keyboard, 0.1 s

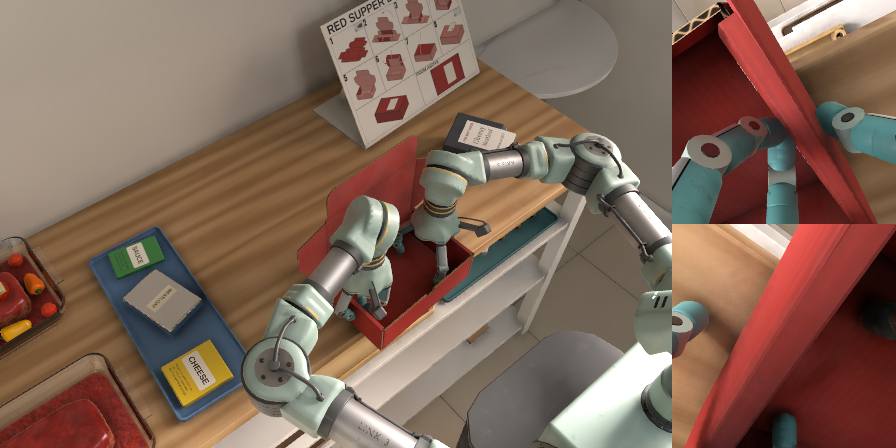R 178 1042 752, -2 100 -2, -74 -3 -67, 101, tips 0 -58 147, 50 30 146, -50 30 146. L 38 1013 616, -3 100 -3, -74 -4 -67, 12, tips 0 29 144, 5 -4 148, -4 -4 148. Base. Camera 1058, -1 78 63, 100 1 0

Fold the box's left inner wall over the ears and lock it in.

L> z24
